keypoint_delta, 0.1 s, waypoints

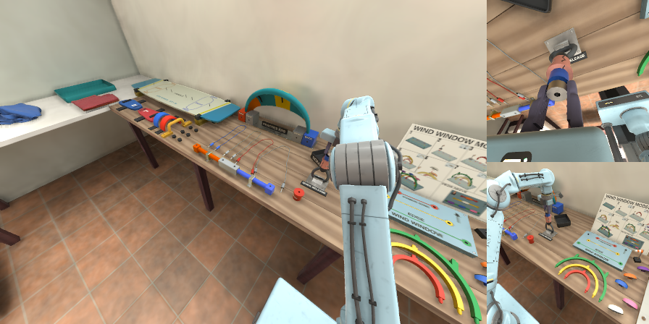R 379 444 509, -1 100 -1, 68 0 -73, 28. Base. Camera 1460, 0 69 72, 100 0 0

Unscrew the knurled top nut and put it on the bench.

R503500506515500470489500530 B500501500
